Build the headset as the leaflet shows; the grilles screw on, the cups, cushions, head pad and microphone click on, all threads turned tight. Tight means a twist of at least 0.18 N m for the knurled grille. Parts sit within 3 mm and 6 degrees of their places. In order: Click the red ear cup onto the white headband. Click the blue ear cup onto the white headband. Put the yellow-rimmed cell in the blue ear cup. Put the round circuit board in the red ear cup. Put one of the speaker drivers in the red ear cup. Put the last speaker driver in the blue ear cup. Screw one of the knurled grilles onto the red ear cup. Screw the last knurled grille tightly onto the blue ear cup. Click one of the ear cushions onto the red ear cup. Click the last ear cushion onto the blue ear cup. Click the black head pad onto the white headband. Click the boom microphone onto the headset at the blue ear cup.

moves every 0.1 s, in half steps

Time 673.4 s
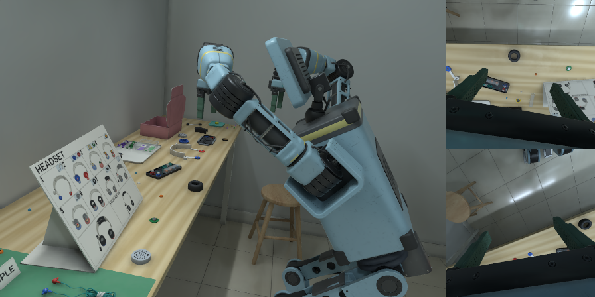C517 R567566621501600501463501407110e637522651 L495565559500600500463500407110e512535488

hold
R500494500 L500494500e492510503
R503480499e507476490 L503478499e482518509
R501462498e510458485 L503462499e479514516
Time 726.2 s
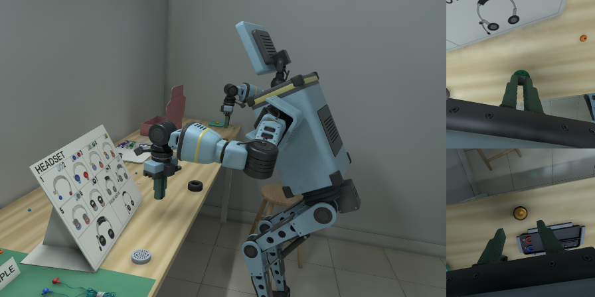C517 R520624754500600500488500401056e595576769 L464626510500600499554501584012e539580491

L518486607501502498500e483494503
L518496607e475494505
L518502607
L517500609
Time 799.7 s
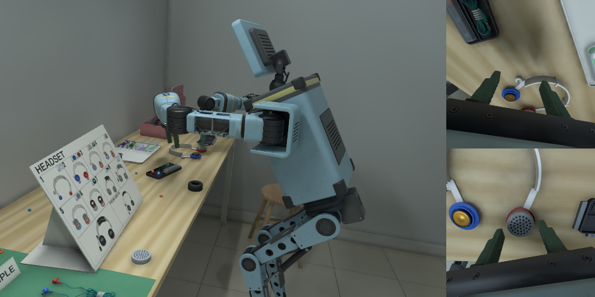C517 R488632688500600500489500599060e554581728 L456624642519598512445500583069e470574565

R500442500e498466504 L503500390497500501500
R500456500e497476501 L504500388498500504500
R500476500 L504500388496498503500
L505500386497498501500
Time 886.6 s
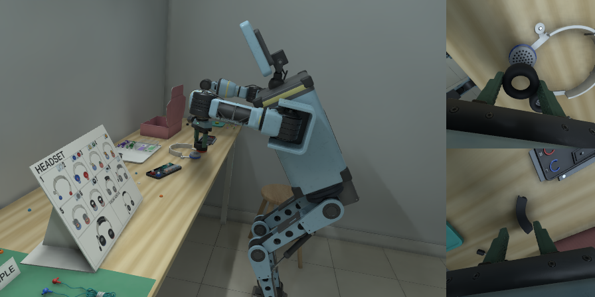C517 R483624786500600500457500410044e557574767 L486628664500600500438500578059e489562587

L488510487
L479518480
L477522479
L482522482
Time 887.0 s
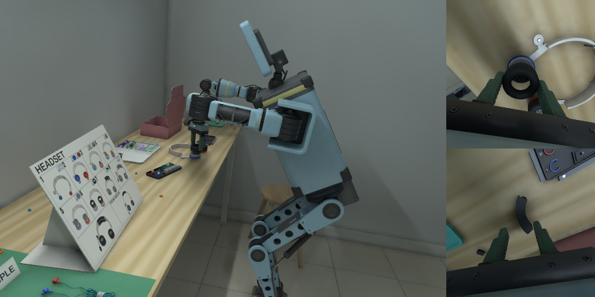C517 R483624786500600500457500410044e557574767 L482631660500600500438500578059e488564585

L489520490
L497516496
L500514500
L500512500
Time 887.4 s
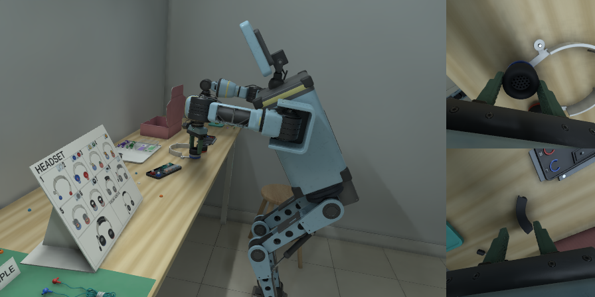C517 R483624786500600500457500410044e557574767 L481635659500600500438500578059e488566583

hold
L500502500
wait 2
L500506500
L500514500
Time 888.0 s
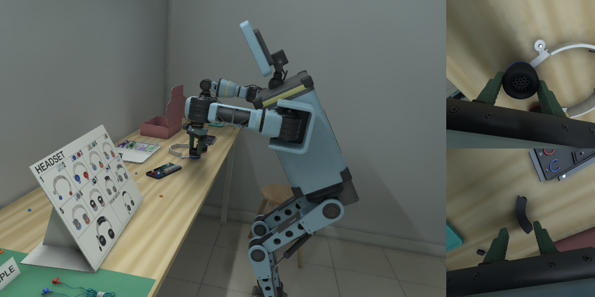C517 R483624786500600500457500410044e557574767 L481636659500600500438500578059e488567584

L500520500
L500520500
L500528500
L500536500
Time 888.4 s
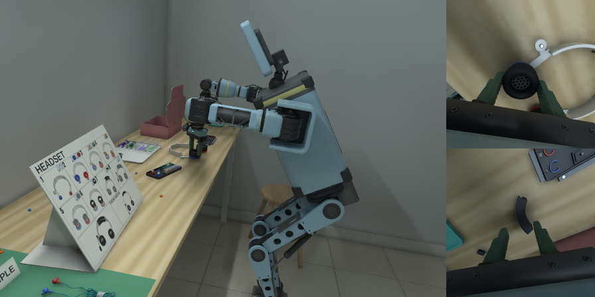C517 R483623785500600500457500410044e557574767 L481637659500600500438500578059e488568584

L501538498
hold
hold
L500520500
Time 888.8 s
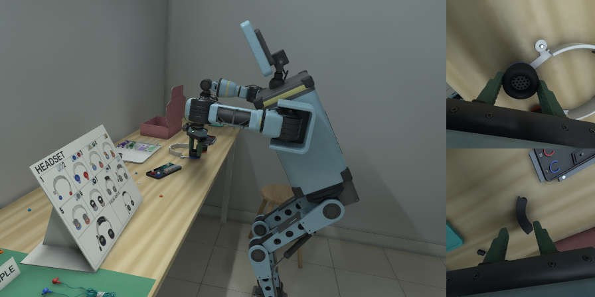C517 R483623785500600500457500410044e557574767 L481637659500600500438500578059e488568584

L500508500
L500498500
L500492500
hold
